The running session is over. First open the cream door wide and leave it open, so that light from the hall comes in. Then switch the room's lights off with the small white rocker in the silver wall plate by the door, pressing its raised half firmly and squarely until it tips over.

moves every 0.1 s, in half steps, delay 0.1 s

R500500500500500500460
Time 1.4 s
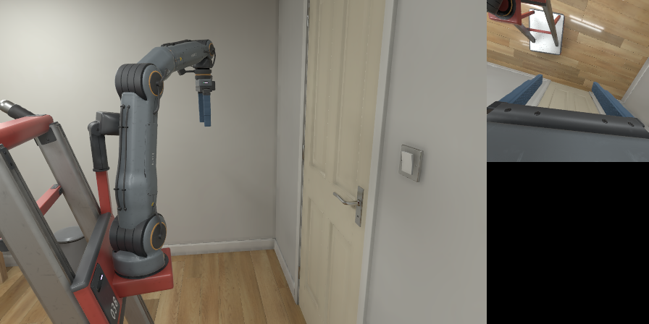C514 R458542571500600499474501597128e426500475

R509506500499498498460
R522514499498494495460
R546530500493488490500
R570546500490480482460
R589558503489476479460
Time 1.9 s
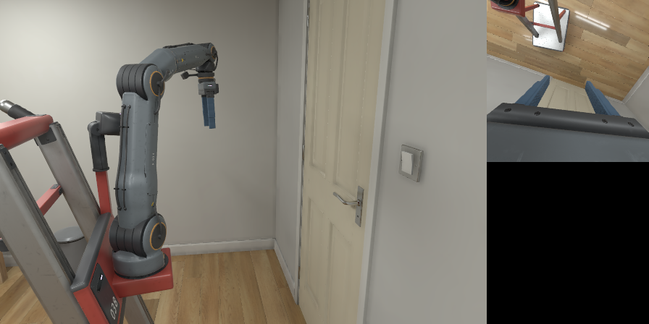C514 R467548571508600496466507594073e427501477

R597560501488474477473
R601560502487472475500
R604560503487470475500
R602558504487472475500
R602558504485472476500
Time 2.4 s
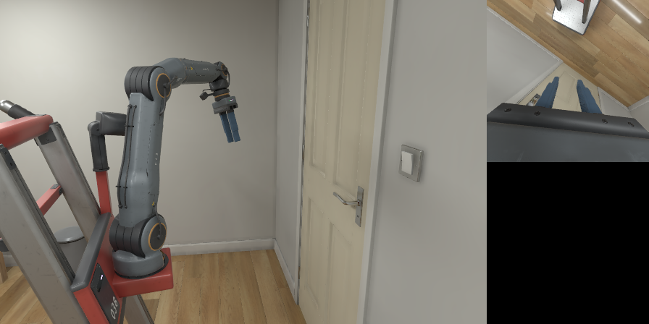C514 R496565572531594488446528579046e431502482

R598558505485472476500
R599560507487470475500
R599562507485470476500
R599560507486470478500
R601560506486472478500
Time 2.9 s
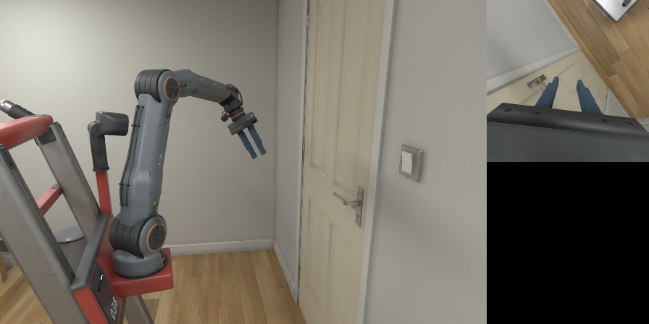C514 R519579573550585487436547560046e436504489

R599556507486472478500
R600556509486470478500
R604552509486470478500
R604546509486470478500
R602544510486470478500
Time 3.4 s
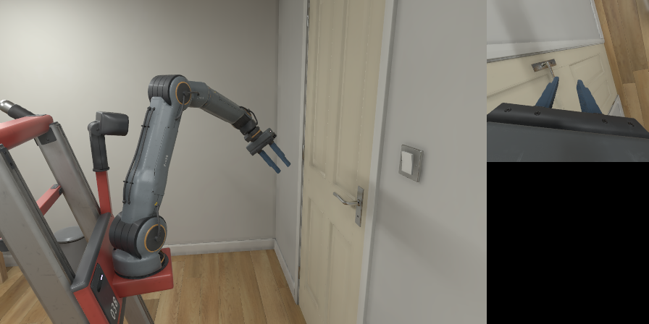C514 R546593576568573492434566535046e444508496

R600542509485468480500
R599542511485468480500
R596544510483468481500
R596550510484468483500
R590550511485472487500
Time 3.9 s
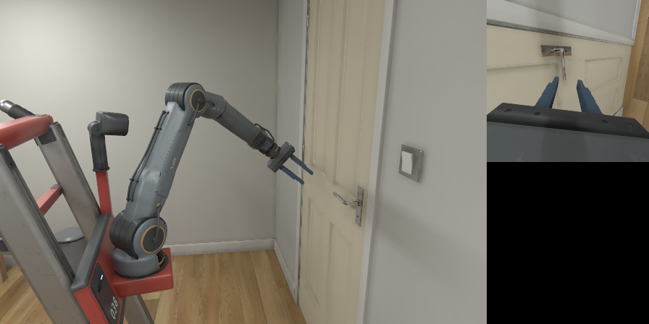C514 R571605578579561503439579506046e455515502

R580548509487478490500
R561538506493484494500
R541526504497492497500
R520512502499496498500
hold
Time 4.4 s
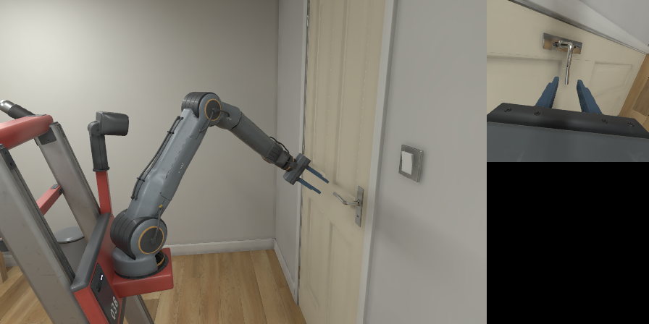C514 R585614580581558508443582493046e465521506

hold
hold
R503502501
R509506500
R518512501
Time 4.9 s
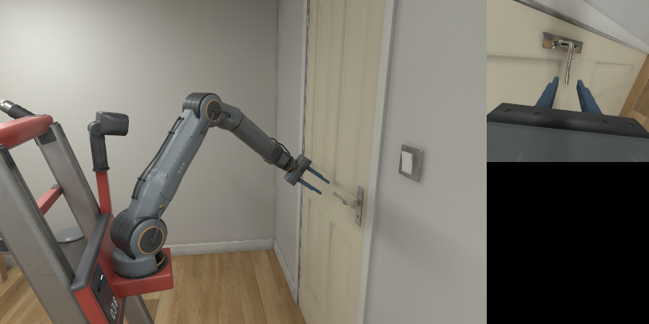C514 R586615580581557509443582494046e465521506

R533520501
R544528501
R550532500
R546532502502500499500
R544530505
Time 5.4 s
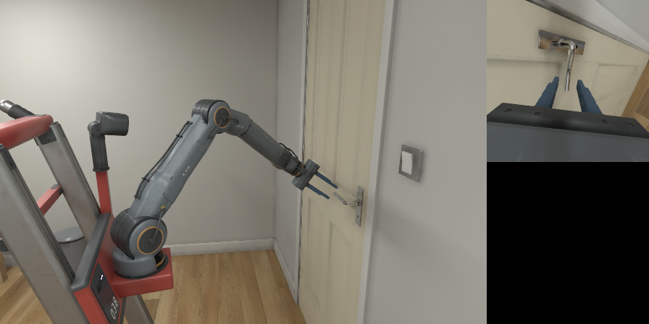C514 R597622580581558509443582494046e473528510

R539526505
R534522503
R527518501
R519512503
R512508502
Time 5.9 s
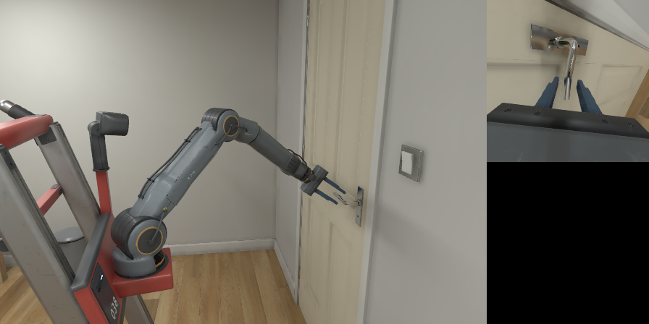C514 R605628581581558509443582494046e479535512

hold
hold
hold
R500500500500500500460
R500500500500500500460
R500500500500500500460
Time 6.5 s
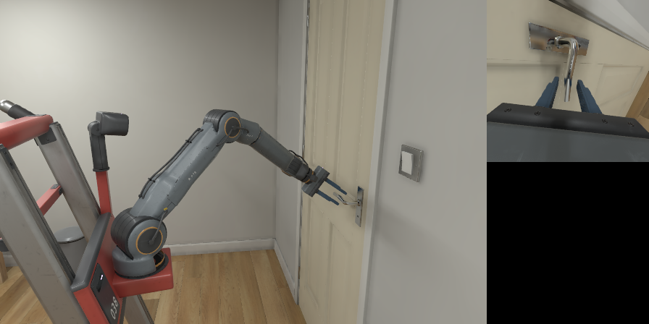C514 R605628581581557509443582494041e479535513

R500500500500500500460
hold
hold
R500502500500502500500
R501508497495502498500
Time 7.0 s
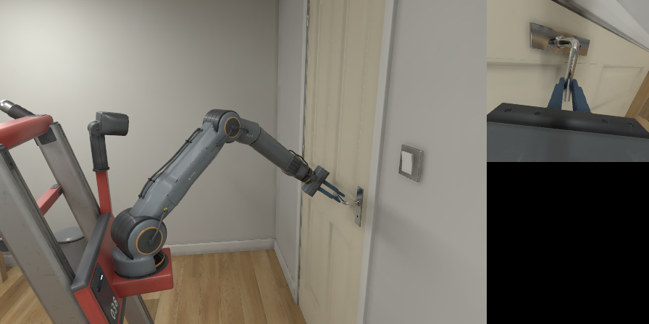C514 R605628581581558509443582492018e479535513

R501514497486502497500
R501526493477504497500
R502538490466502497500
R503542486460502498500
R504542483460500498500
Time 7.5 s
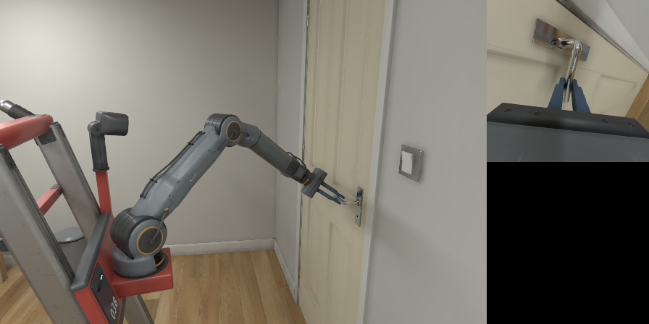C514 R605631580584555495446580474018e480541518

R502542480458500499500
R502542475458500499500
R503540472458500499500
R504540470458500499500
R503536468461500500500
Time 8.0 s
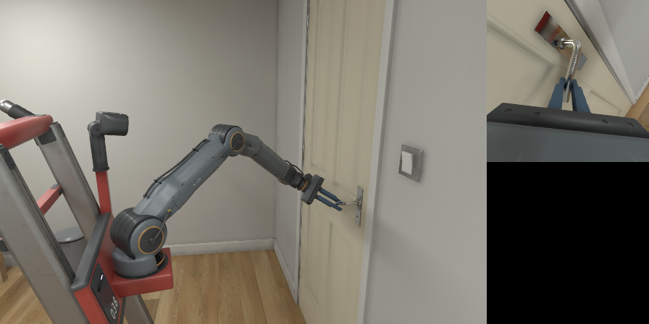C514 R606638576586546477449570449018e482551526

R501532467464502503500
R490524472477504503500
R473518477488506503500
R441514480493510505500
R414514483498514505500
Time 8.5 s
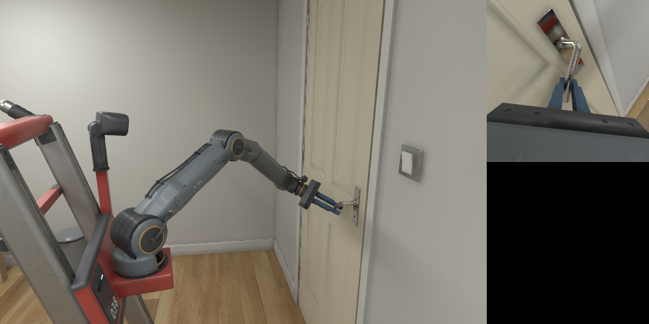C514 R600640574585542468448563442018e481553529

R396508493509516505500
R395500504519516503500
R396496511527516501500
R395496515529516502500
R394496518529518502500
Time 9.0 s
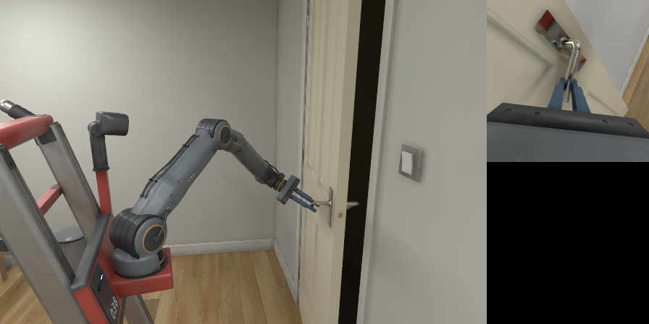C514 R573637578580549466441572464018e467542530

R396494521529518501500
R399494524530518498500
R401492528531516495500
R400492531531516495500
R400492535533516495500
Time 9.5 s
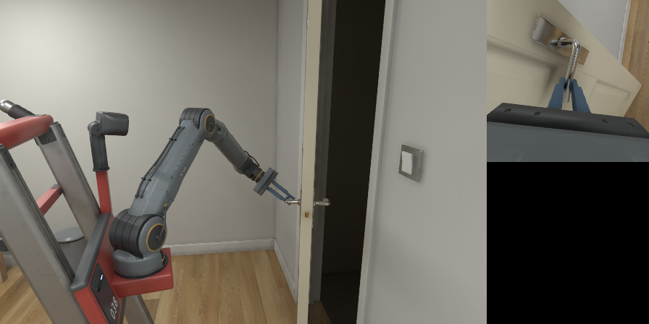C514 R546631587577555469441580494018e454533529

R407492536530516494500
R415492535527516492500
R432496530522514495500
R449500522517510495500
R469502514512508497500
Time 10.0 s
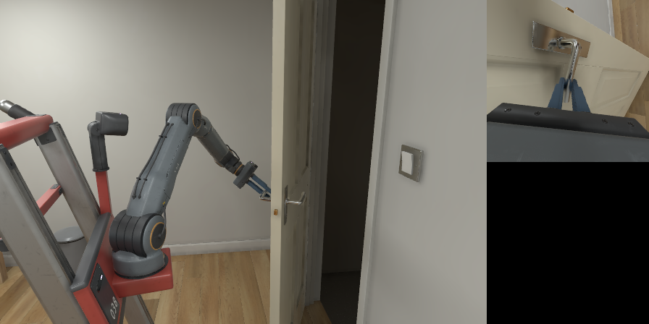C514 R526628595577557471445582516018e443531530

R482502508
R493502503
R498502501
hold
hold
R502502499505504498528
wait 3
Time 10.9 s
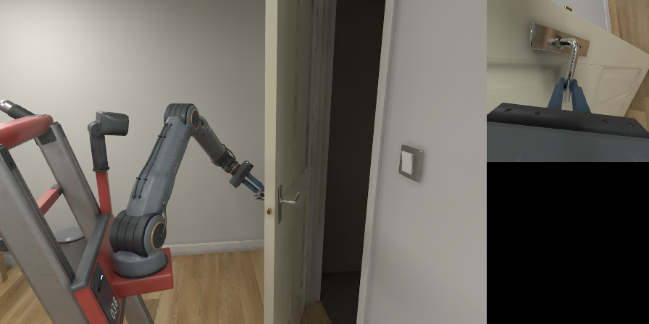C514 R523628596576558471445582519018e442531531

hold
hold
hold
hold
R493496503
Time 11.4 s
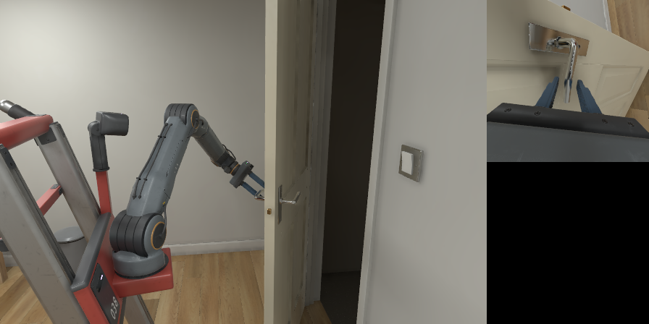C514 R523628596576558471447582521046e442531531

R484488507
R464472513
R444456522
R430442515500496504500
R435436491501494513500
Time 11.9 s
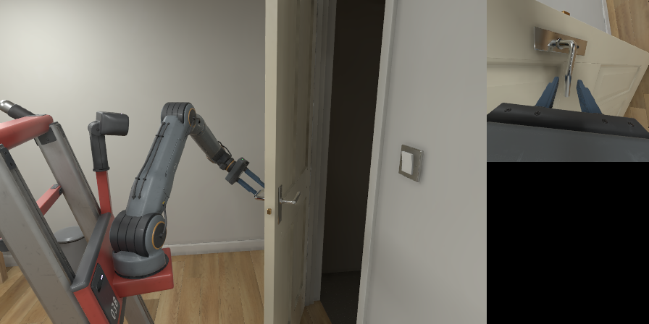C514 R514621600576558471446582521046e437528529

R453440457504490520500
R470452430508486527500
R481462410511482530500
R484470402513482529500
R481476401514484527500
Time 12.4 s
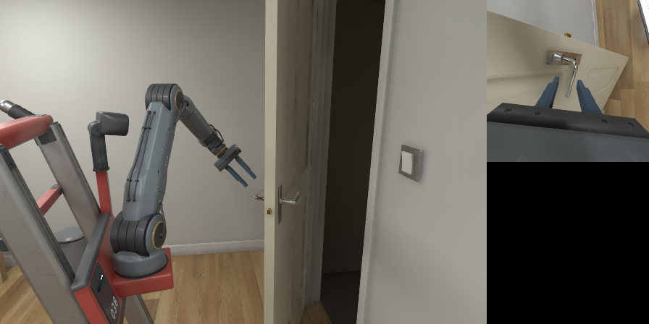C514 R504608584566574485428567518046e432508500

R481482401513484525500
R485480400515482524500
R490480402517482523500
R502478405516482521500
R518474407517482519500
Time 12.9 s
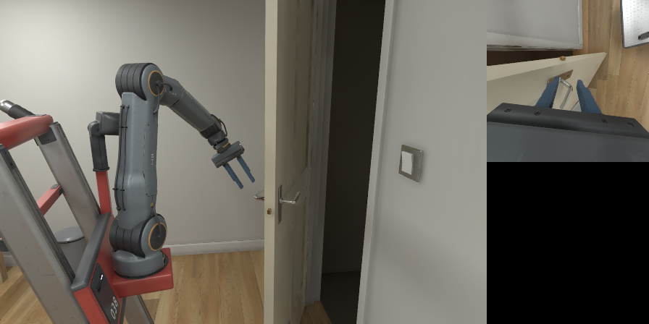C514 R501603558549587506413548512046e423499463

R540472421518480516500
R560470432517480514500
R579474450516478513500
R594478466517478508500
R600482480518478505500
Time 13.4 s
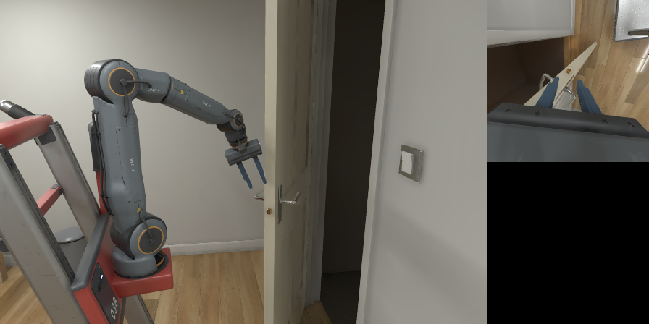C514 R515596540533590528406534502046e417499455

R604484494520480502500
R601484512524480500500
R593484534527478501500
R578486558528478503500
R556486578530478504500
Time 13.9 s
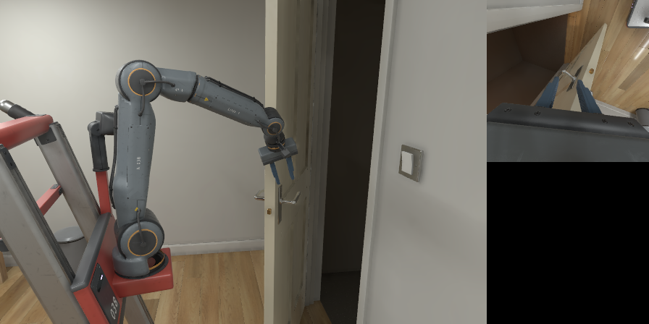C514 R541592543522583551405531490046e437500466

R537486589529480507500
R522490586527482506500
R511492571521488504500
R504494549517492504500
R501496528510496502500
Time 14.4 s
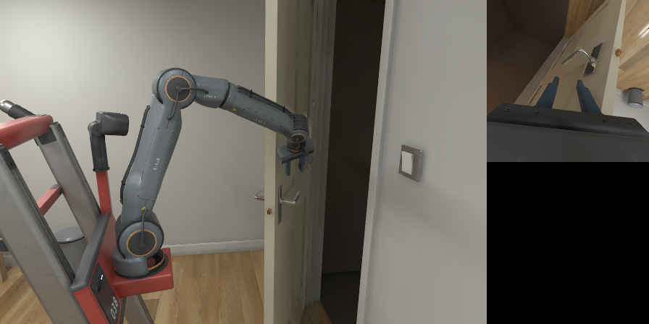C514 R548589563508571570406528483046e452505473

R498498512504498500500
hold
hold
hold
R486500504501498502460
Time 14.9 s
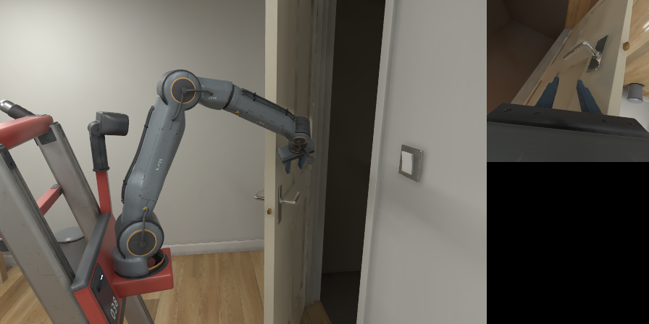C514 R548589566507568573406528482046e453505473

R471500508501496506460
R457500512500492509460
R451500513500490509500
R445500515500490509460
R442500517500490509500
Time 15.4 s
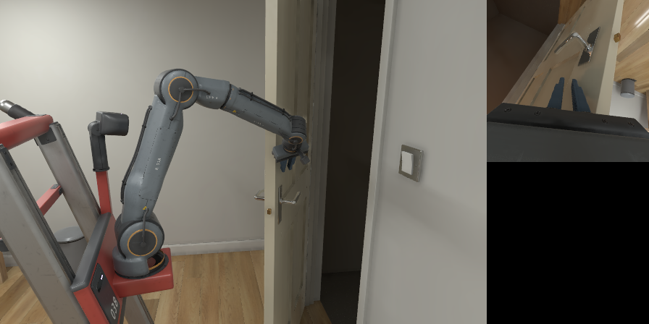C514 R538589568498569573405522476001e450504473

R423500529501488513500
R404500535500484515500
R395498539500482515500
R390500544498482516500
R392498547498482516500
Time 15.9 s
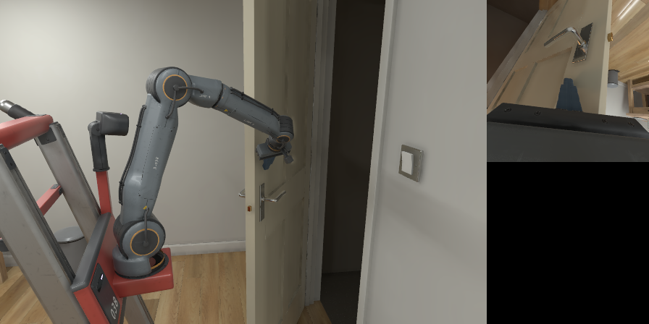C514 R511589579478568570408509462000e445503474

R394500553500484515500
R397500554500484515500
R400500557499486513500
R402500560499486513500
R403498562501488513500
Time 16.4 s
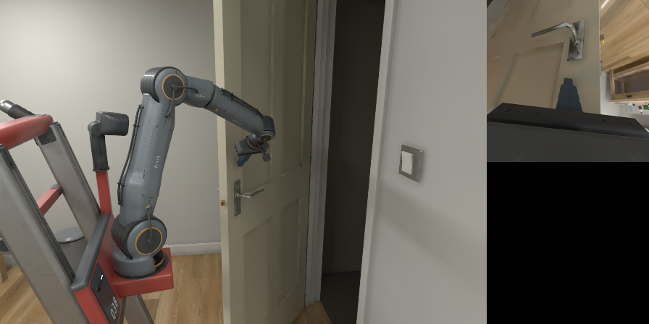C514 R487589592463565566412499452000e442503478

R406498565500490511500
R408498569500492511500
R411498571501494508500
R413498575501496508500
R415498576503498507500
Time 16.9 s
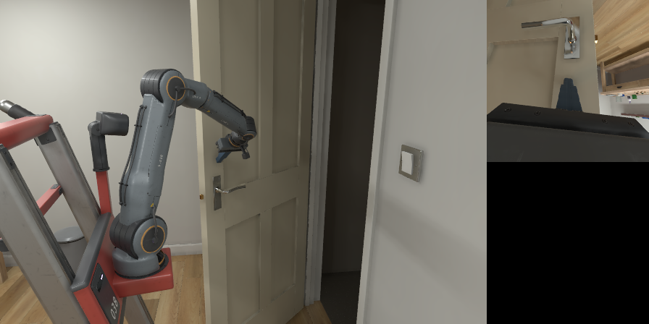C514 R462589610453562563416492446000e440504485

R419500579503498507500
R420500581503502507500
R423500584503504507500
R426498585505506507500
R429498588507508506500
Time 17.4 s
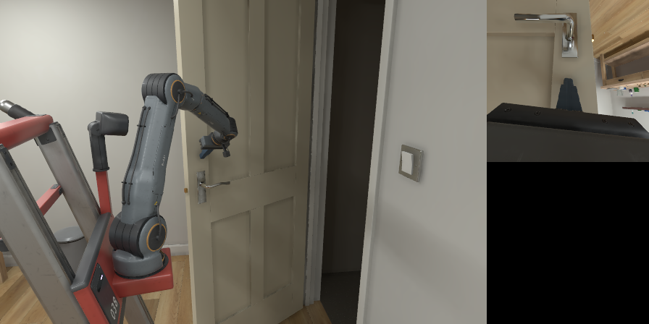C514 R441589631450557565416488447000e437507496

R432498589506508504500
R435498592506510504500
R437498595506512504500
R439498596506512504500
R445498594506512504500
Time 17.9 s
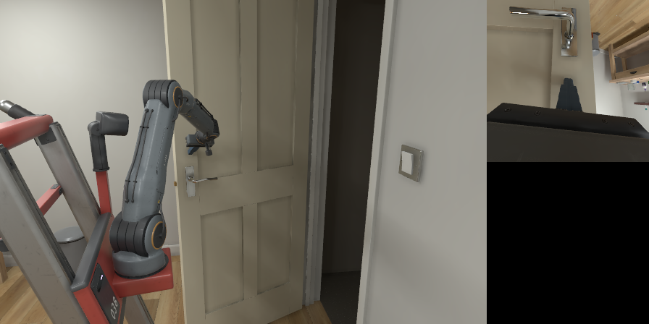C514 R424589656455552572412487454000e433512509

R450500591505512502500
R457498586507512501500
R462498584507510501500
R467498580507510501500
R470498576509508500500
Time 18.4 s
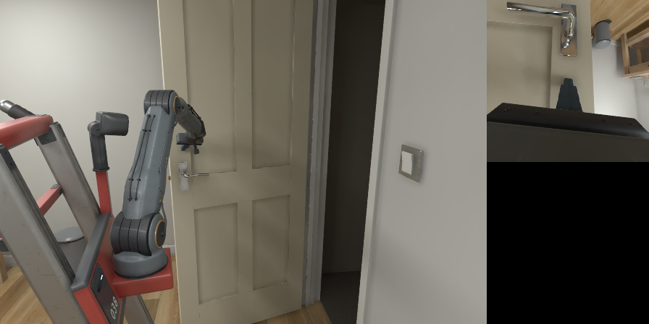C514 R412589678461548578408488462000e428521523

R472498571508508499500
R479498566506508499500
R479496562506506499500
R482498558508504499500
R484498553508504499500
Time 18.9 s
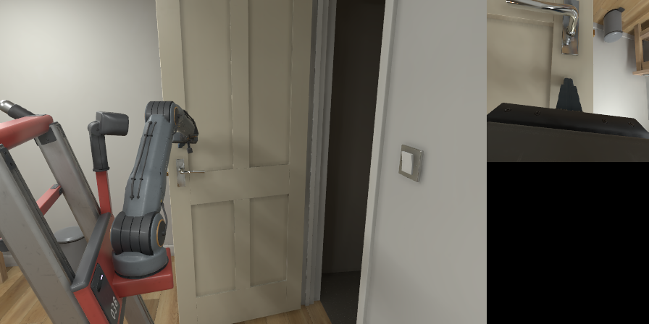C514 R405589695465544583406491466000e424531534

R485498550508504499500
R487498545506504499500
R488498542506502499500
R490498537505502498500
R491500534505502498500
